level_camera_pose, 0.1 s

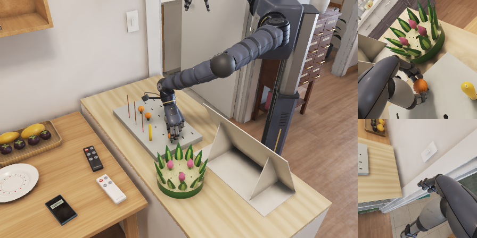R 109 504 1663, 0 100 0, -100 0 6, 96, tips 15 -12 123, 21 106 124, 4 106 125, -13 107 122, -28 104 102. L -21 881 1053, 0 100 0, -41 0 91, 27, tips 15 -26 125, 24 -68 126, 7 -68 126, -10 -40 64, -21 -39 57. Base. Camera 959, 1 60 80, 100 -2 0
R527626666500600500400500506096t500500500i500500500m500500500r500500500l500500500 L495720513500600500459500591027t500500500i500500500m500500500r500500500l500500500 B500500500

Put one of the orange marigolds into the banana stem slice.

L495716513500600500459500591012t501495499i500502500m500503499r500499499l500499499
